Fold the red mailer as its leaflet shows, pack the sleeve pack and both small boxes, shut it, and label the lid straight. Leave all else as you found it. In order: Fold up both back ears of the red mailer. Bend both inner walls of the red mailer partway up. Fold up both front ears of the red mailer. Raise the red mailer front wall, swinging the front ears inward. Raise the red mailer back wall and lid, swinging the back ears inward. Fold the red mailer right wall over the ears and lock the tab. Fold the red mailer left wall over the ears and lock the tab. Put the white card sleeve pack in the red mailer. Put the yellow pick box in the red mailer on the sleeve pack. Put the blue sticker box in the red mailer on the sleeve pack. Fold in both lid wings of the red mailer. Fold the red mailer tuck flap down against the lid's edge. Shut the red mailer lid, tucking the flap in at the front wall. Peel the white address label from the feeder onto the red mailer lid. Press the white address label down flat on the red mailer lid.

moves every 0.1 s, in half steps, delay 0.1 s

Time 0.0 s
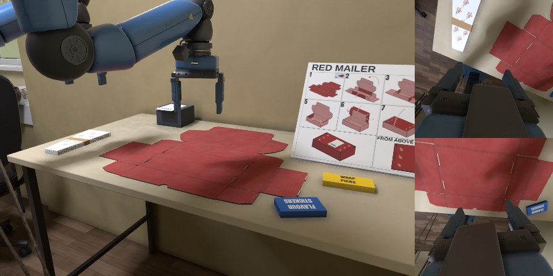C518 R494543430500600500598500480094e442504373 L412530468500600500598500481094e358496415

hold
R487510520502500500500 L478514513502500500500
R465526555504500500500 L445534533504500500500
R452538575506500498500 L423548546504500498500
R450540581506500498500 L417552550504500498500
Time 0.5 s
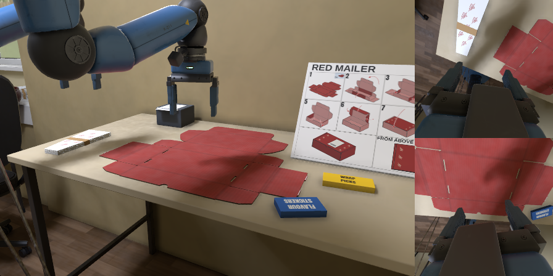C518 R489547438500600502598500480094e442504374 L405535472500600502598500480094e354497414

R450538581506500500500 L417550548506500500500
R450538579508500500500 L419550548506500500500
R452540579508500500500 L421550548506500500500
R452540579508500500500 L421548548506500500500
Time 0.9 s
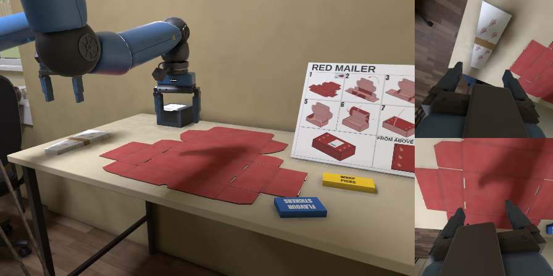C518 R478556456501600506598500480094e442503380 L387546483501600505598500480094e346500413

R450538579508500498500 L421550546506500500500
R450538581506500498500 L421550548506500500500
R450540581506500500500 L419550548506500500500
R452540581508500500500 L419550550506500500500
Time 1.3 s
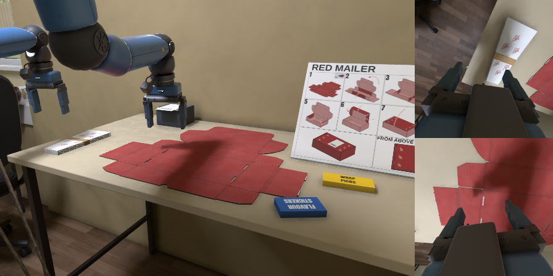C518 R469563471502599510598500480094e443501389 L372556492502600508598500480094e340500413

R463528559 L421550550506500500500
L421548548506500500500
R498500504 L443534533506500500500
R502498500502500500500 L476512515
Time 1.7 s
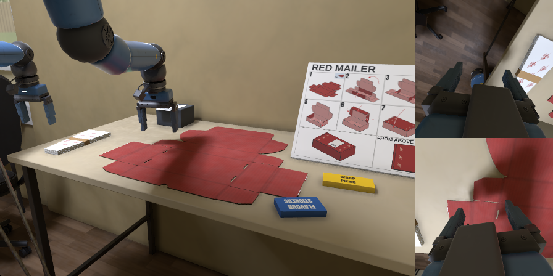C518 R461569483503599513598500480094e442498398 L352569504503599512598500480094e336499418

hold
hold
hold
R500500500 L500500500
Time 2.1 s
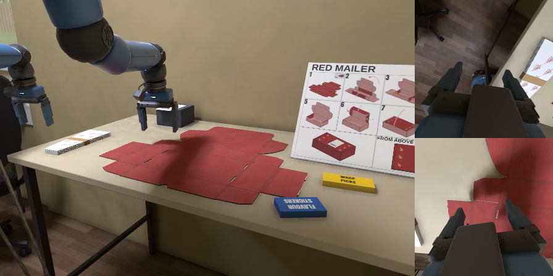C518 R461569483503599514598500480094e442499398 L351569505502599514598500480094e335499419

B500499499
B501493496
B501483489
B502471481
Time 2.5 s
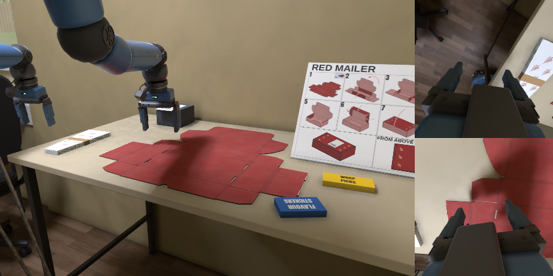C518 R464569482503599513598500479094e444499398 L353570505503599514598500479094e337499419

B502460474
B502451469
B502446466
B502443463
